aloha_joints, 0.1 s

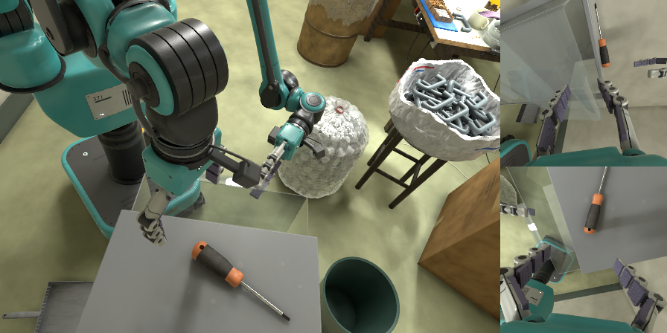R joints -6 37 97 0 90 -11, 667 -106 345, 0 0 -100, 30 -95 0, 116. L joints 16 60 154 78 88 0, 642 93 188, 31 -93 -21, 7 -20 98, 56. Torso joints 81. Camera 858 -216 770, -37 45 -81, 63 76 14
[0.276, 1.054, 2.685, 1.360, 1.528, 0.005, 0.49, -0.112, 0.644, 1.701, -0.001, 1.567, -0.196, 1.00, 0.081]

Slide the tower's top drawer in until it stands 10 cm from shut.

[0.314, 1.042, 2.716, 1.364, 1.564, -0.004, 0.48, -0.113, 0.644, 1.701, -0.001, 1.566, -0.196, 1.00, 0.081]
